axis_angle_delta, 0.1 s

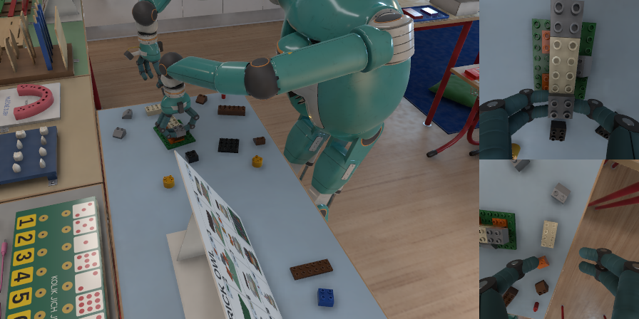R 484 -325 103, 0 0 -100, 17 -98 0, 56, tips 0 -37 135, 12 36 136, -12 36 136. L 490 -97 40, -1 -1 -100, -100 -3 1, 26, tips 0 24 129, 12 -19 130, -12 -19 130. Base. Camera 824 867 804, -38 -66 -65, -88 48 3

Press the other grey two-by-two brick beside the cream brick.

right position: 0.0 0.0 0.0; gripper: 5.6; thumb: 0.0 0.0 0.0; index: 0.0 0.0 0.0; middle: 0.0 0.0 0.0
left position: 0.0 -0.1 -0.1; gripper: 1.1; thumb: 0.0 -1.7 -0.8; index: 0.0 1.4 -0.7; middle: 0.0 1.4 -0.7
base: 0.0 0.0 0.0
